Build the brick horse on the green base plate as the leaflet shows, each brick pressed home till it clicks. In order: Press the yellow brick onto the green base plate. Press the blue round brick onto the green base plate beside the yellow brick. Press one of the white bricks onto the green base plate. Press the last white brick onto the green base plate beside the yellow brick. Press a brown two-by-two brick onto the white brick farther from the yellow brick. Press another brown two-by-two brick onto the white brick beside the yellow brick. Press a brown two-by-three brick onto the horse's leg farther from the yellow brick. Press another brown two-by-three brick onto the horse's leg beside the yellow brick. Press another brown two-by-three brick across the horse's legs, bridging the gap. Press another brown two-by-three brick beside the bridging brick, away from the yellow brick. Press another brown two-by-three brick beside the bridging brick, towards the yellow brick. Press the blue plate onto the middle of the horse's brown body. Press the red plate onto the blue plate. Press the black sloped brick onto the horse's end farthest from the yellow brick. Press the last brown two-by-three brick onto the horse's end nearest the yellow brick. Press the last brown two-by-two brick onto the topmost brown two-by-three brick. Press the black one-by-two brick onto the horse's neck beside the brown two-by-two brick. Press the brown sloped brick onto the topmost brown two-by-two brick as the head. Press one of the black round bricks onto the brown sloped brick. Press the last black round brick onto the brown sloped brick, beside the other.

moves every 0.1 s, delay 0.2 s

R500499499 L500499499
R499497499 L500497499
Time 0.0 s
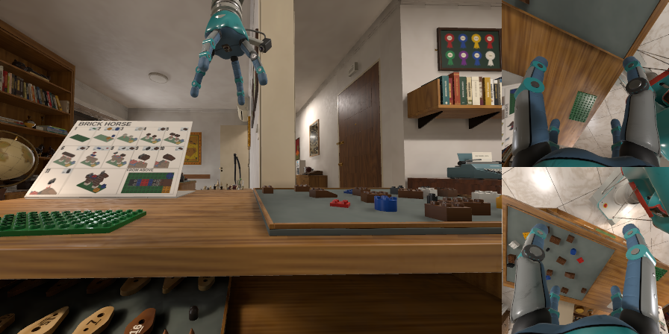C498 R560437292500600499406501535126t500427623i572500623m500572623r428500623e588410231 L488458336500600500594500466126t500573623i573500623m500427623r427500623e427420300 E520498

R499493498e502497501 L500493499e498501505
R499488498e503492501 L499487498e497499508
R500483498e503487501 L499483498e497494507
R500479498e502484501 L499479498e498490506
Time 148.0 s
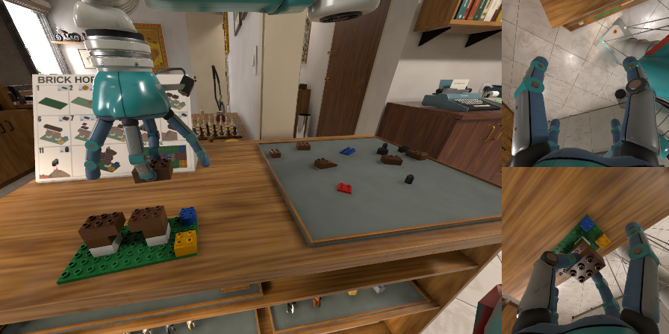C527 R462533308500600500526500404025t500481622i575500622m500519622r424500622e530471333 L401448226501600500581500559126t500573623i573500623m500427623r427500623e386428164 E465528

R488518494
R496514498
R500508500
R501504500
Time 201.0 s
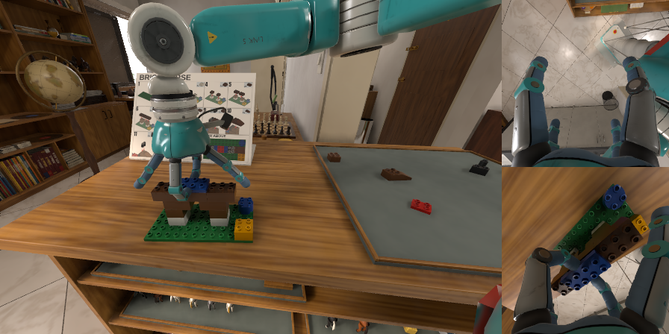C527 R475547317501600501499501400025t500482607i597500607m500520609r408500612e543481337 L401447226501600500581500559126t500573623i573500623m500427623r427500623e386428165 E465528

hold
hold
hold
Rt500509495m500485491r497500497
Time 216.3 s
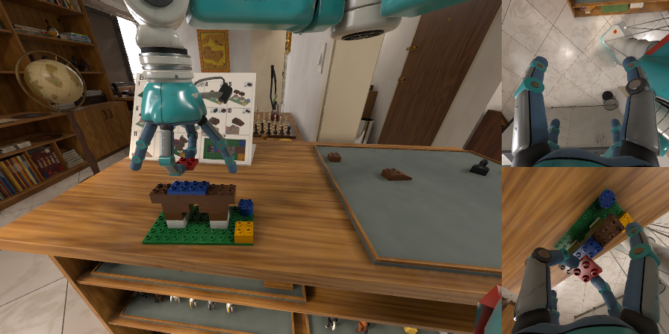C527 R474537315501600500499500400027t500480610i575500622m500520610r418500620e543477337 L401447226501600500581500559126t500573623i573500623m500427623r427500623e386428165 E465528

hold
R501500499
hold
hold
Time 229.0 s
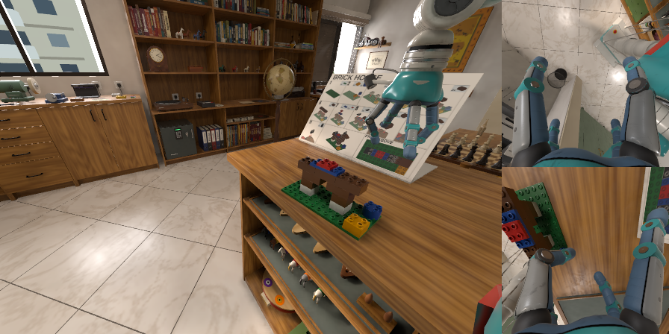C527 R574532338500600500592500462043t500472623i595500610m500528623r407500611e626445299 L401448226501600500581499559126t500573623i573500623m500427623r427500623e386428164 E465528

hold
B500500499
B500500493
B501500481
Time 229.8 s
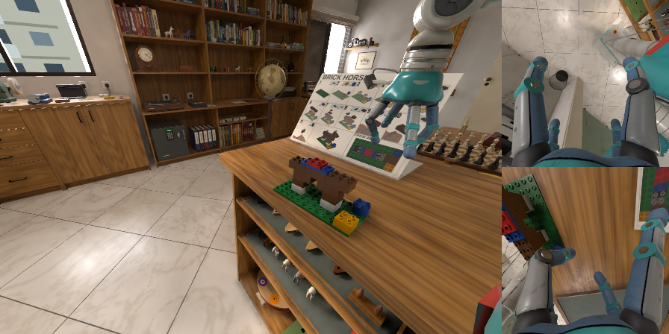C527 R574532338500600500592500462043t500472623i595500610m500528623r407500611e626445299 L401447226501600500581499559126t500573623i573500623m500427623r427500623e386428165 E465528

B501497431
B501495426
R501499500 B501494422
B501492419
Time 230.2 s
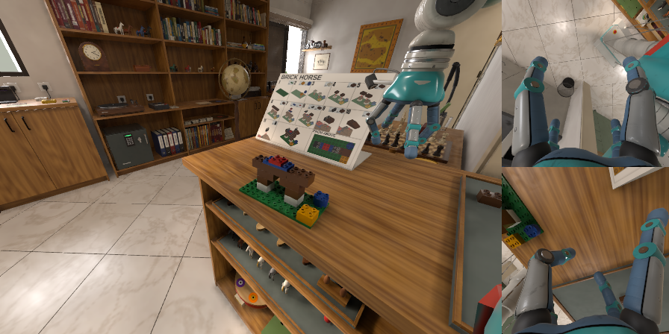C527 R574532337500600500592500462043t500472623i595500610m500528623r407500611e623445302 L401447226501600500581499559126t500573623i573500623m500427623r427500623e387428162 E465528

B501490419
B501488423
B501487428
B501485433
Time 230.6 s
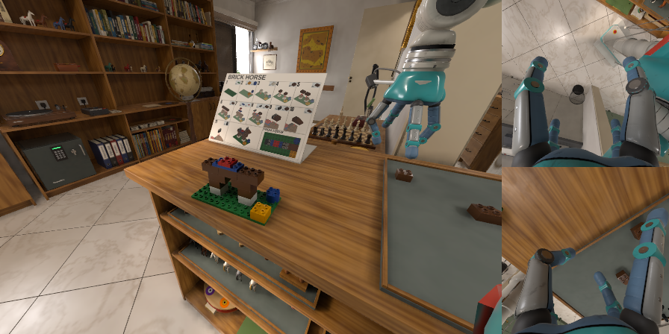C527 R574532337500600500592500462043t500472623i595500610m500528623r407500611e623445301 L401447226501600500581500559126t500573623i573500623m500427623r427500623e387428162 E465528

B501483440
B502482446
B503480455
B503479469
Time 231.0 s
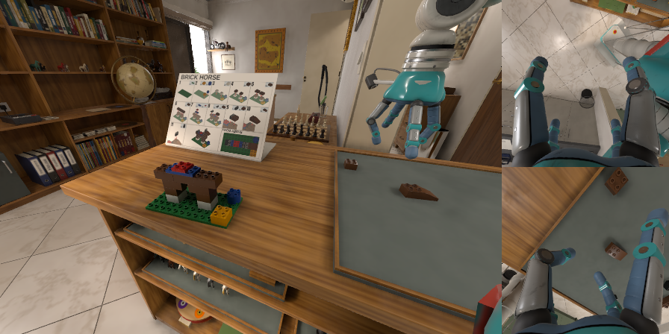C527 R574532337500600500592500462043t500472623i595500610m500528623r407500611e624445301 L401447226501600500581500559126t500573623i573500623m500427623r427500623e387428163 E465528

R499499501 L500499499 B503479484
hold
hold
R500499499
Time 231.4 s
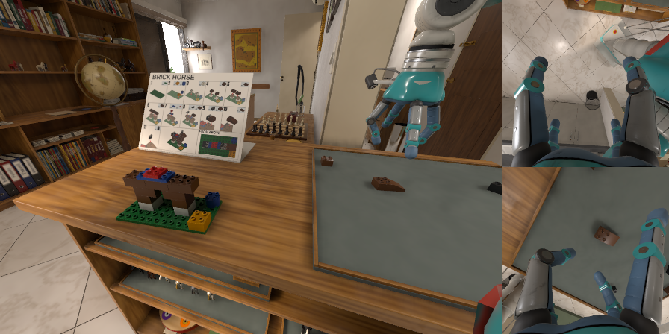C527 R574532338500600500592500462043t500472623i595500610m500528623r407500611e626445298 L401447226501600500581500559126t500573623i573500623m500427623r427500623e386428165 E465528

hold
hold
hold
hold
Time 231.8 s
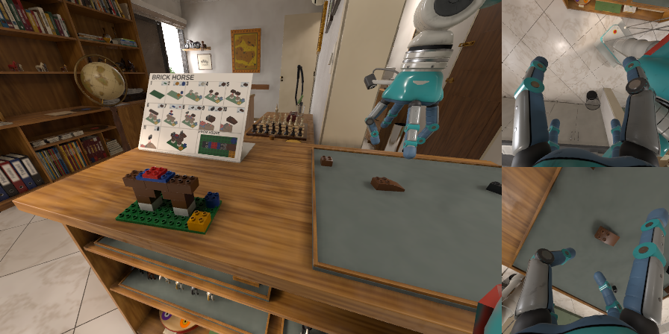C527 R574532338500600500592500461043t500472623i595500610m500528623r407500611e626445299 L401447226501600500581500559126t500573623i573500623m500427623r427500623e386428165 E465528

R507499500500501500500 B500500500
R516500500500502500500
R526500501500504500500
R535501503500507500500
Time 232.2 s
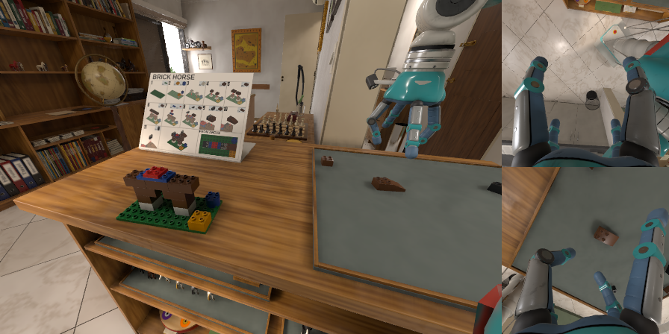C527 R577532338500600500592500460043t500472623i595500610m500528623r407500611e626444297 L401447226501600500581500559126t500573623i573500623m500427623r427500623e386428165 E465528

R544502505500510500500
R551503507500513500500 L500499500
R553507508500515501500
R552513508500516501500
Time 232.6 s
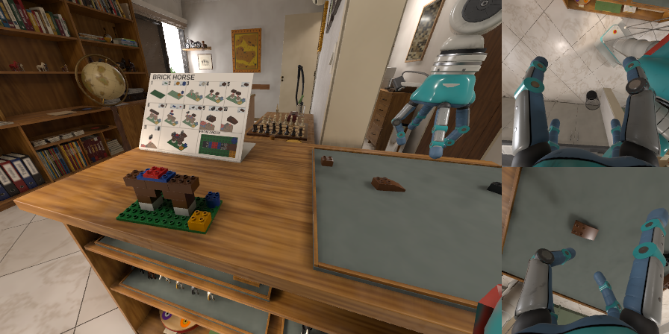C527 R595533340500600500585500448043t500472623i595500610m500528623r407500611e628439289 L401447226501600500581500559126t500573623i573500623m500427623r427500623e386428165 E465528

R550518508500516500500
R549521507500517499500
R550521505501517500500
R551518502501517500500
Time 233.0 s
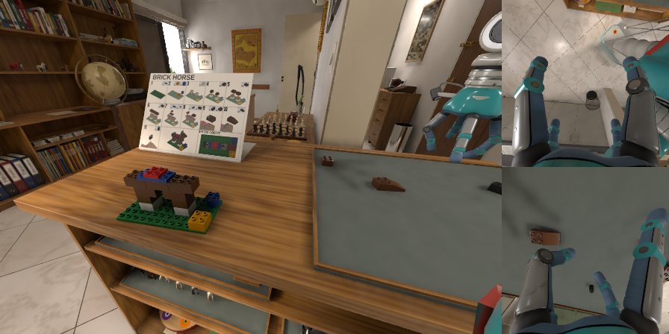C527 R617541343500600499570500428043t500472623i595500610m500528623r407500611e628440290 L401447226501600500581499559126t500573623i573500623m500427623r427500623e386428165 E465528

R553511499500516500500
R553505496500514500500
R547503493500511499500e504507499
R539504491500509499500
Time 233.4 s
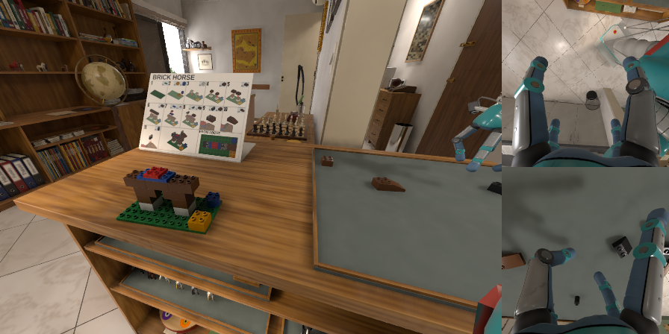C527 R639547343499600500551500414043t500472623i595500610m500528623r407500611e628443292 L401447226501600500581499559126t500573623i573500623m500427623r427500623e386428165 E465528

R528504491500506500500
R520504493500503500500
R510504496 L500499500
R503503498
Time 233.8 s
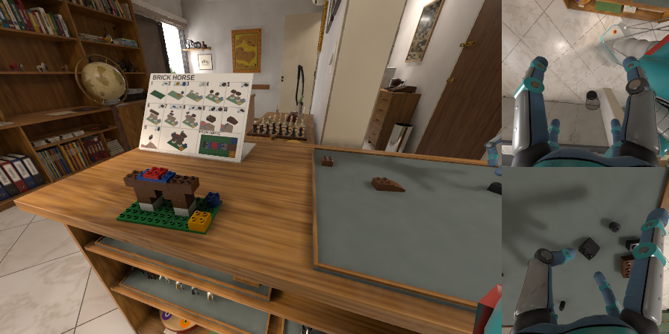C527 R652549340500600500542500409043t500472623i595500610m500528623r407500611e629445292 L401447226501600500581500559126t500573623i573500623m500427623r427500623e386428165 E465528

R500501500
R500500500500501500500
hold
hold
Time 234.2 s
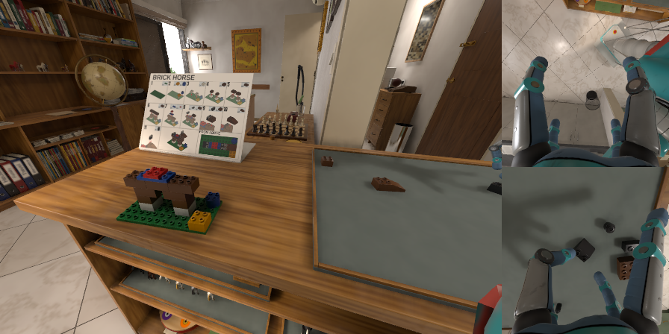C527 R653550340500600500542500409043t500472623i595500610m500528623r407500611e629446293 L401447226501600500581500559126t500573623i573500623m500427623r427500623e386428165 E465528

R498510501
R497520502
R498522502
R499519501
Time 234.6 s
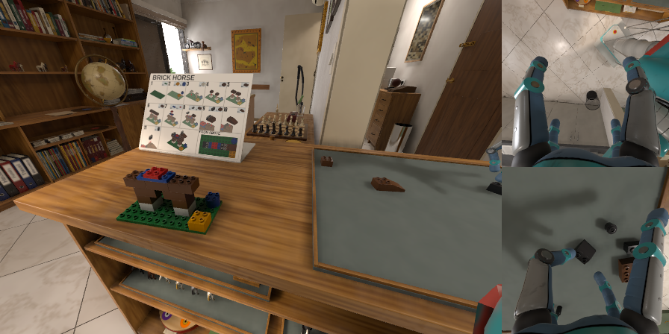C527 R653554340500600500542500409043t500472623i595500610m500528623r407500611e629448296 L401447226501600500581500559126t500573623i573500623m500427623r427500623e386428165 E465528

R499513500
R500507499
R500503500
R500500500 L500499499
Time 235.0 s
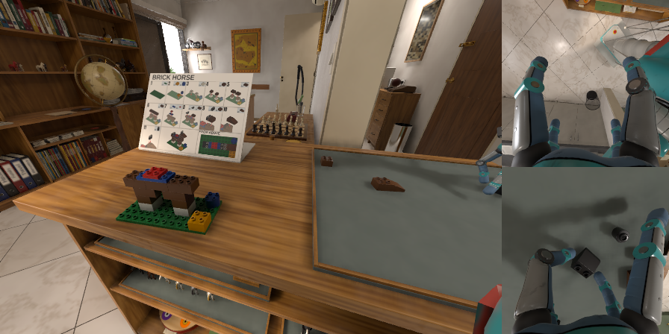C527 R652561340500600500542500409043t500472623i595500610m500528623r407500611e628452300 L401447226501600500581500559126t500573623i573500623m500427623r427500623e386428165 E465528

hold
hold
Rt500504500i501500499m500495500
Rt500505500
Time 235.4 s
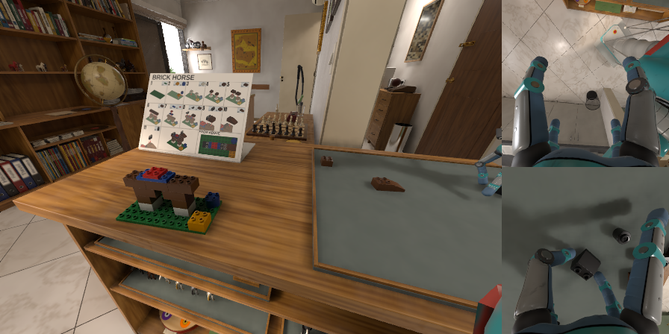C527 R652561340500600500542500409043t500472623i595500610m500528623r407500611e627452300 L401447226501600500581500559126t500573623i573500623m500427623r427500623e386428165 E465528

Rt500505500m500495500
Rt500505500m500494500
Rt500505500m500495500
Rt500505500m500494500
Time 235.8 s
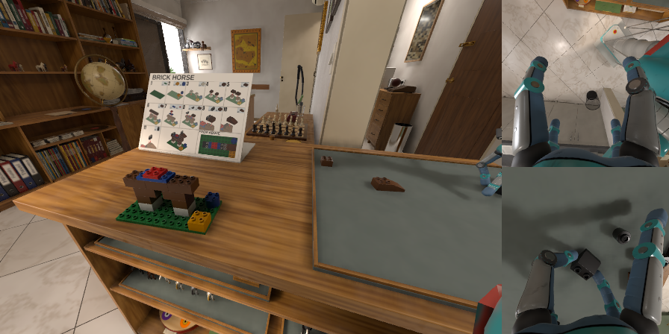C527 R652561340500600500542500409034t500477623i595500610m500524623r407500611e627452300 L401448226501600500581500559126t500573623i573500623m500427623r427500623e386428165 E465528

Rt500505498m500492497r497500497
Rt500517491i499500500m500475486r499500499
Rt500527482i497500503m500463471r502500501
Rt500529479i495500504m500460466r504500503
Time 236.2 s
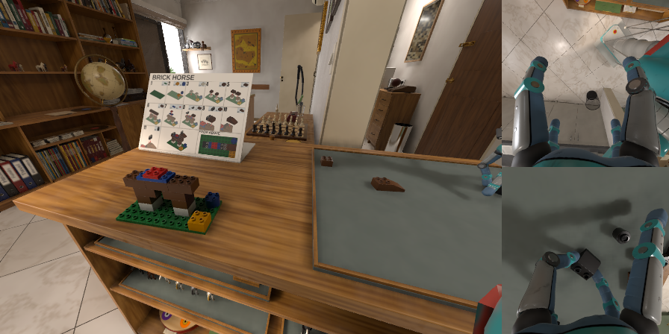C527 R652561340500600500542500409027t500480623i594500610m500520623r407500612e628452300 L401448226501600500581500559126t500573623i573500623m500427623r427500623e386428165 E465528

Rt500529479i495500504m500460467r504500503
R500496500t500529480i495500504m500460468r503500502
R500492500t500528481i495500503
R500484499
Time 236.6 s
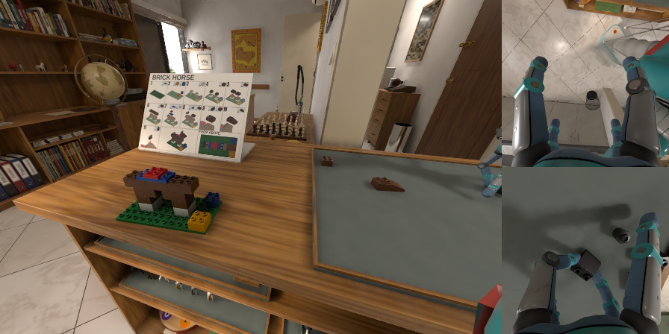C527 R652561341500600500542500409025t500482622i589500615m500520622r414500617e628452300 L401447226501600500581500559126t500573623i573500623m500427623r427500623e386428165 E465528

R498475500r499500499
R489468501500496500500i496500503
R477467503500492500500i494500503
R464473505500489500500
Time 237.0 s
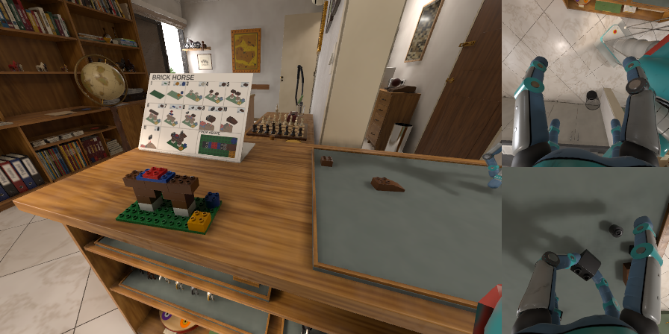C527 R650551341500600500544500410025t500482622i585500617m500520623r418500620e629446294 L401447226501600500581500559126t500573623i573500623m500427623r427500623e386428165 E465528

R453482506500487500500i499500500
R447490506500486500500i498500501
R445495505500485500500i496500502
R445496503500484500500e499502504
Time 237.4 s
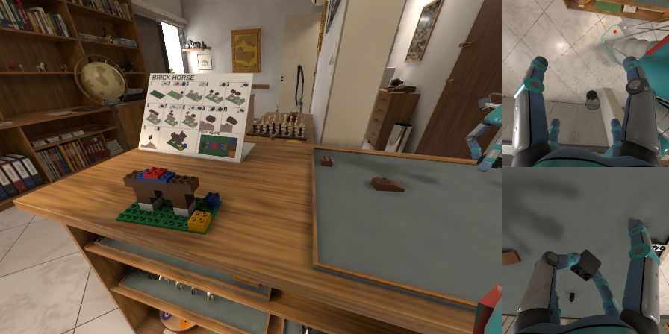C527 R631543343500600500559500420025t500482622i580500620m500520623r419500620e628441289 L401448226501600500581500559126t500573623i573500623m500427623r427500623e386428165 E465528

R445496502500483500500e500505506
R446496502500482501500
R446495501500482501500
R445494499500481500500
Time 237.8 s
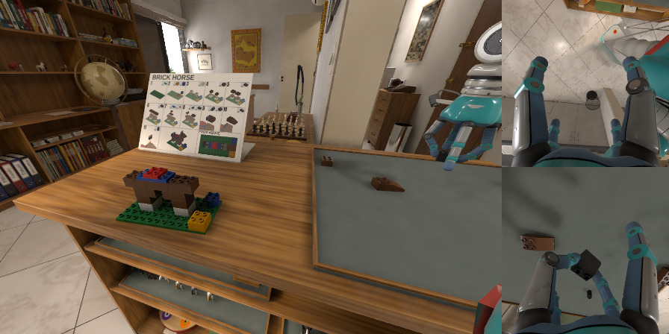C527 R608542344500600500578500437025t500482622i576500622m500520623r419500620e628442292 L401448226501600500581500559126t500573623i573500623m500427623r427500623e386428165 E465528

R445494498500480500500
R446493497500479500500
R446493497500479501500
R446492496500479501500
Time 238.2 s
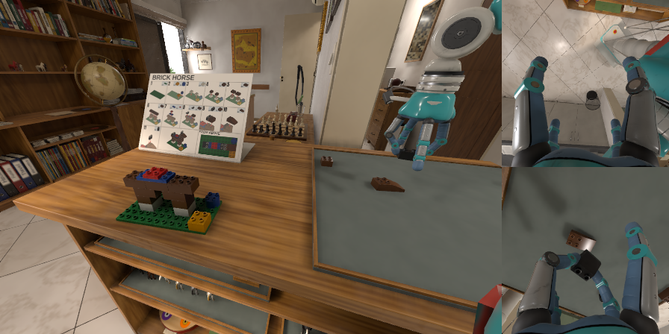C527 R587540344500600500591500459025t500482622i575500622m500520623r419500620e626445297 L401448226501600500581500559126t500573623i573500623m500427623r427500623e386428165 E465528

R446492495500479500500
R446491495500478500500
R447491494500478500500
R447491493500478500500
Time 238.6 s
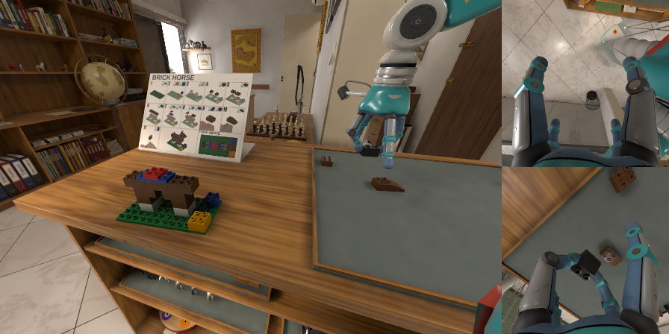C527 R560537342500600500600500494025t500482622i575500622m500520623r419500620e620454311 L401448226501600500581500559126t500573623i573500623m500427623r427500623e386428165 E465528

R446491493500477500500e468518533
R446491493500477500500
R447491493500478500500
R447492493500479500500
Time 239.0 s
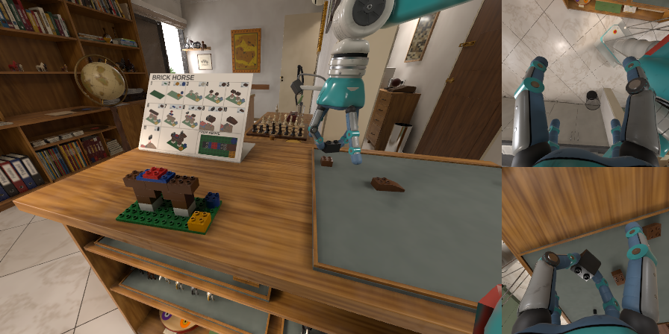C527 R537533339500600500596500528025t500482622i575500622m500520623r419500620e606462325 L401448226501600500581500559126t500573623i573500623m500427623r427500623e386428165 E465528

R447492492500478501500
R446492492500478501500
R446492492501479500500e449505516
R447493492501480500500e447505513
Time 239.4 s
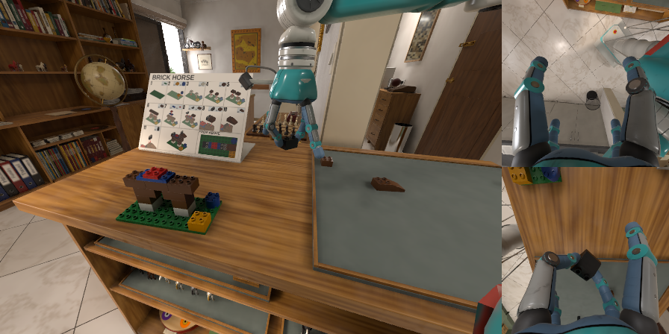C527 R514530336500600499582501558025t500482622i575500622m500520623r419500620e586468336 L401448226501600500581500559126t500573623i573500623m500427623r427500623e386428165 E465528

R447493492500481500500e446506508
R446493493500481501500e447504504
R447495493500482501500
R446495493501483500500
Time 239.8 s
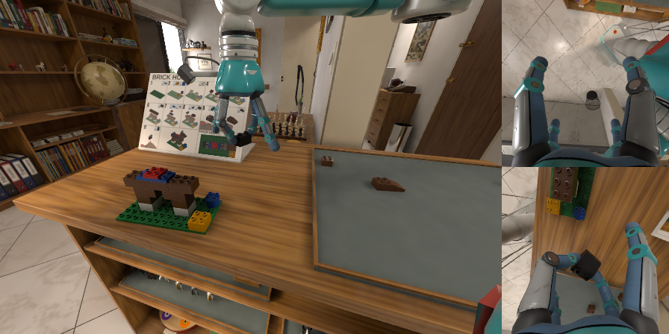C527 R490528333500600500561500579025t500482622i575500622m500520623r419500620e563470339 L401447226501600500581500559126t500573623i573500623m500427623r427500623e386428165 E465528

R446496493501483500500
R446498493500484501500
R447500494500485501500
R449503495501486501500
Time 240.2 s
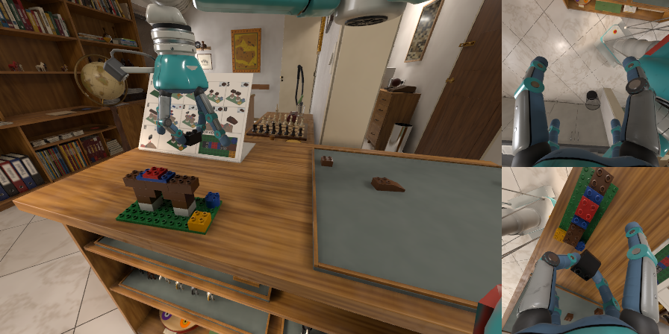C527 R467527330500600499539500592025t500482622i575500622m500520623r419500620e539471336 L401448226501600500581500559126t500573623i573500623m500427623r427500623e386428165 E465528

R453507495501488500500
R463513496500491500500
R475518498500493501500
R488517500501496501500
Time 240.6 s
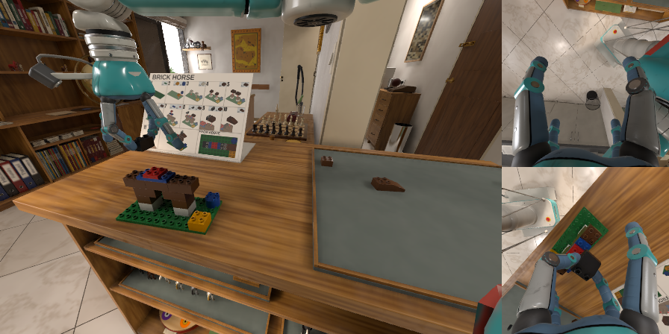C527 R447531328501600499522500598025t500482622i575500622m500520623r419500620e519474326 L401448226501600500581500559126t500573623i573500623m500427623r427500623e386428165 E465528

R496514500
R500509499
R501504499
hold
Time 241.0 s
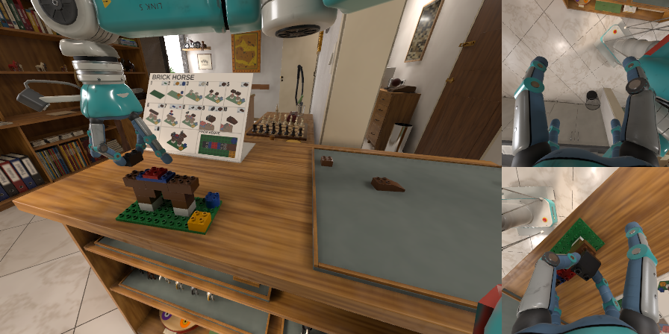C527 R443537328500600500518500598025t500482622i575500622m500520623r419500620e515477324 L401447226501600500581500559126t500573623i573500623m500427623r427500623e386428165 E465528

R500499500
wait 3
Ri512500493m500460467r493500495
Ri516500490
Ri516500490
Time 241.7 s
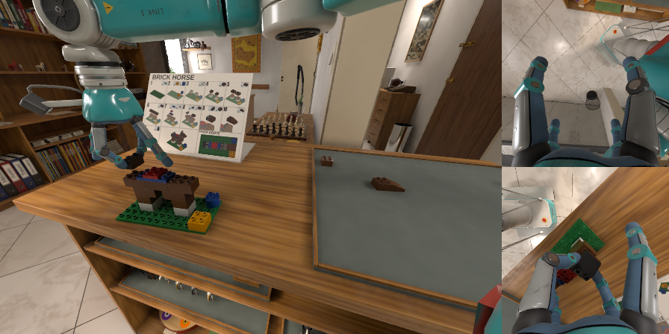C527 R443538328500600500519500598025t500482622i575500622m500520623r419500620e515477324 L401447226501600500581500559126t500573623i573500623m500427623r427500623e386428165 E465528

Ri514500489r493500495
Ri510500492r493500495
hold
Rr493500495
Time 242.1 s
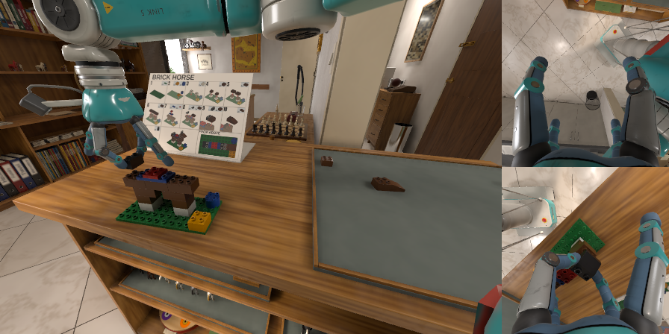C527 R443538328500600500519500598025t500482622i592500612m500520622r416500618e515477324 L401447226501600500581500559126t500573623i573500623m500427623r427500623e386428165 E465528

Ri501500499r494500495
hold
hold
R501501498499500499500
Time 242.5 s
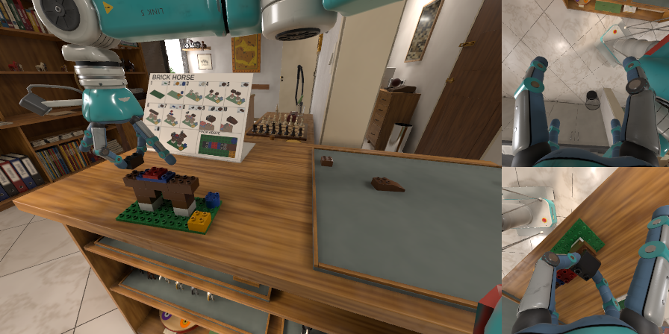C527 R443538328500600500519500598025t500482622i598500607m500520622r410500614e515477324 L401447226501600500581500559126t500573623i573500623m500427623r427500623e386428165 E465528

R501504498499501499500
R500507498
R501509498
R502506499
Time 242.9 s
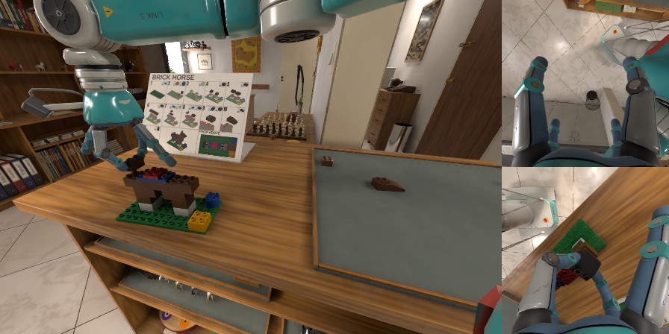C527 R443539328501600499519501598025t500482622i598500607m500520622r411500615e515478323 L401447226501600500581500559126t500573623i573500623m500427623r427500623e386428165 E465528

R502502499
R502500499
R501500499
R501500500
